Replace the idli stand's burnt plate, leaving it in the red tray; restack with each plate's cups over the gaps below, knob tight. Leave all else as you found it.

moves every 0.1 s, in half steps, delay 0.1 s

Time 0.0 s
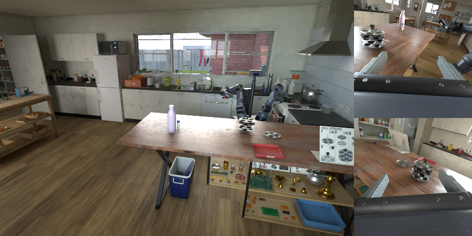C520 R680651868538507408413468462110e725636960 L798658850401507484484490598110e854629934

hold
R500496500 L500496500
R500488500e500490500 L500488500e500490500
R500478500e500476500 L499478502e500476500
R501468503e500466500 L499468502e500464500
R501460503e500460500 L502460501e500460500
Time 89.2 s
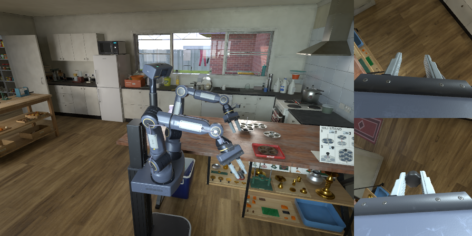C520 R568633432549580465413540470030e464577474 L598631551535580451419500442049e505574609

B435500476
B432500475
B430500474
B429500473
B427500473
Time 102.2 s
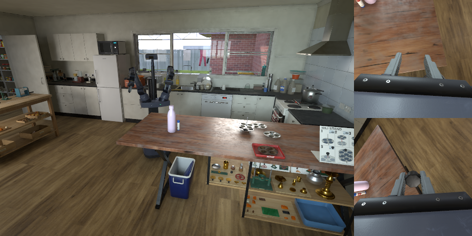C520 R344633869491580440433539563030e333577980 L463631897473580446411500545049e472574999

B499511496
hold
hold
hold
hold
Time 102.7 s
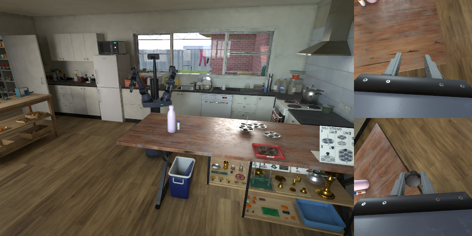C520 R347633872490580441434540564030e338577983 L467631898472580447412500547049e477574999

hold
B500501500
B501503499
B503506499
B504509498
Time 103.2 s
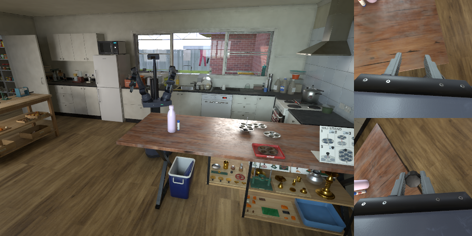C520 R347633872490580441434540564030e338577983 L467631898472580447412500547049e478574999

B505512498
B507516497
B508519496
B509522496
B511526495
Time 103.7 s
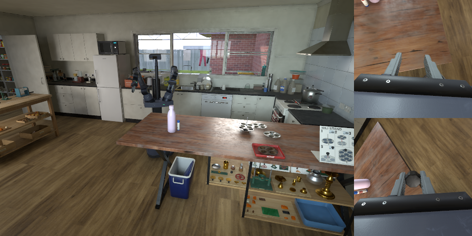C520 R354633871489580441435540565030e346577983 L474631896471580447412500547049e486574999

B512528494
B513531494
B514535494
B516537493
B517539492
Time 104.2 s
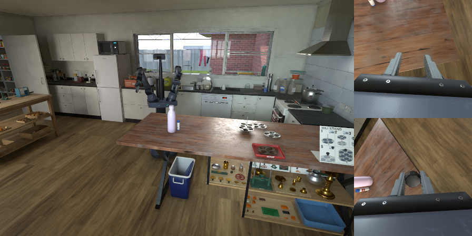C520 R368633870488580441436540566030e363577982 L488631892470580448413500549049e503574999

B518543491
B519546491
B520547491
B521549490
B523553490
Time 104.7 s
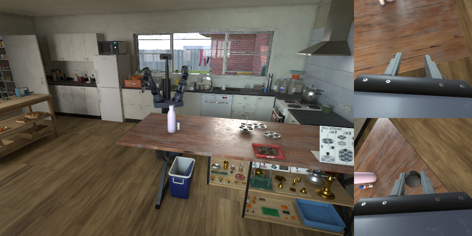C520 R388633868486580441438540568030e386577980 L510631887469580449415500552049e527574995

B523554490
B525557489
B525559488
B526561488
B526561488
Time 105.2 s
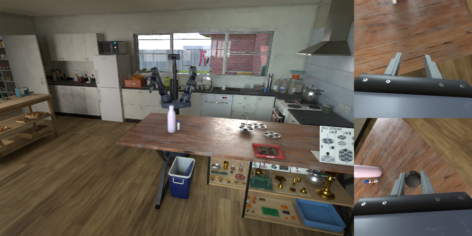C520 R414633865484580442441540571030e417577977 L536631878467580450417500556049e558574985

B527562488
B528564488
B528565487
B528567487
B529568487
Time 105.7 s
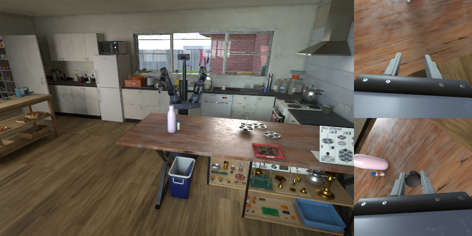C520 R444633859481580443445540573030e452577971 L567631867464580452420500559049e594574973

B529568487
B530569486
B530568486
B531571486
B530571487
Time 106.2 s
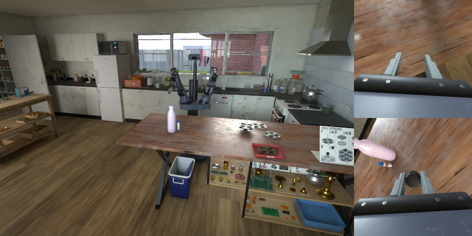C520 R476633852478580444449540576030e490577963 L598631853462580454423500564049e631574958

B530570487
B531572486
B530570486
B530571486
B530570486
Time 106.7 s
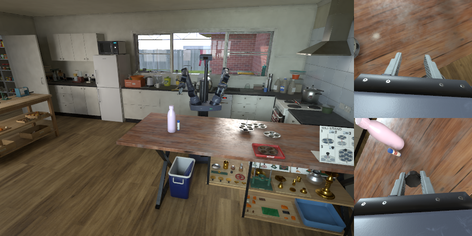C520 R509633843475580445453540579030e528577953 L631631838460580456426500567049e669574940

B530569486
B529567487
B528566488
B528565487
B528565487
